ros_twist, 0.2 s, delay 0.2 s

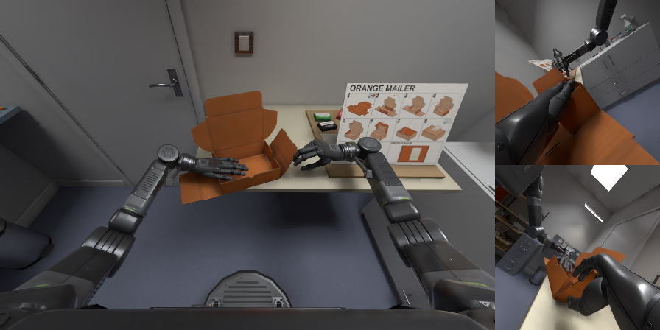R 474 -192 962, -1 74 -67, -2 67 74, 37, tips 15 21 124, 24 73 126, 6 72 125, -10 40 66, -21 39 60. L 449 88 880, -8 -47 -88, -5 88 -47, 27, tips 49 -106 74, 27 -144 97, 4 -154 102, -17 -142 101, -40 -121 86. Base. Camera 68 -1 1444, 64 0 -77, 0 -100 0

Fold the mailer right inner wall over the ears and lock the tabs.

right_twist: {linear: {x: 0.001, y: 0.092, z: 0.017}, angular: {x: -0.30, y: 0.00, z: 0.02}}
right_gripper: {position: 0.037}
right_thumb: {thumb_x: 0.000, thumb_y: 0.000, thumb_z: 0.000}
right_index: {index_x: 0.000, index_y: 0.000, index_z: 0.000}
right_middle: {middle_x: 0.000, middle_y: 0.000, middle_z: 0.000}
right_ring: {ring_x: 0.000, ring_y: 0.000, ring_z: 0.000}
right_little: {little_x: 0.000, little_y: 0.000, little_z: 0.000}
left_twist: {linear: {x: -0.008, y: -0.002, z: 0.011}, angular: {x: -0.01, y: 0.18, z: 0.08}}
left_gripper: {position: 0.030}
left_thumb: {thumb_x: -0.007, thumb_y: -0.001, thumb_z: 0.001}
left_index: {index_x: 0.000, index_y: 0.000, index_z: 0.000}
left_middle: {middle_x: 0.000, middle_y: 0.000, middle_z: 0.000}
left_ring: {ring_x: 0.000, ring_y: 0.000, ring_z: 0.000}
left_little: {little_x: 0.000, little_y: -0.004, little_z: -0.006}
cmd_vel: {linear: {x: 0.000, y: 0.000}, angular: {z: 0.00}}
